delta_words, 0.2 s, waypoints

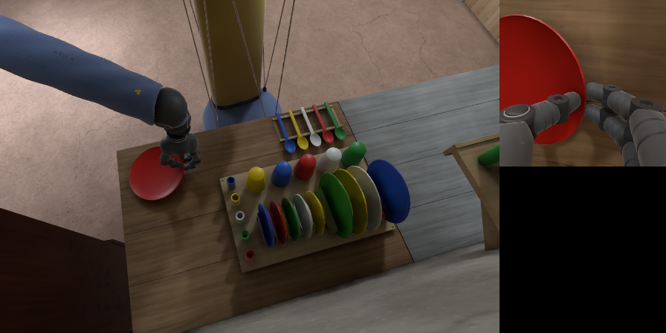R -224 877 386, -14 99 -5, 95 15 26, 3, tips 0 -14 175, 15 11 177, -15 11 177. Base. Camera 927, 1 92 39, 100 -1 0

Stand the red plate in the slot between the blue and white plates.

R left 20 up 44 near 5 tipaway 1 tipright 2 close 3t500508496i500492496m500491496 B500500500
